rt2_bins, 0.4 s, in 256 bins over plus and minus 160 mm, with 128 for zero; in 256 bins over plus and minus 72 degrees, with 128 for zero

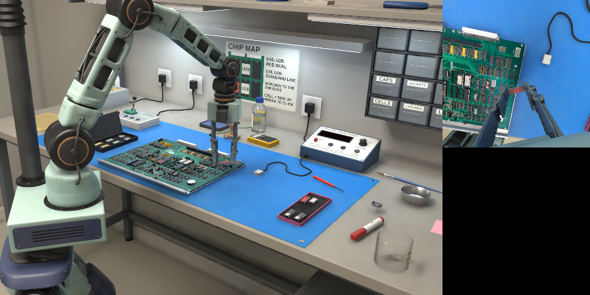R 479 166 71, 1 0 -100, 89 -46 1, 41. Base. Camera 84 -1146 617, 26 90 -35, 96 -28 1

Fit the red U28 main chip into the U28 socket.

0 77 188 129 128 128 189 190 128 128 128
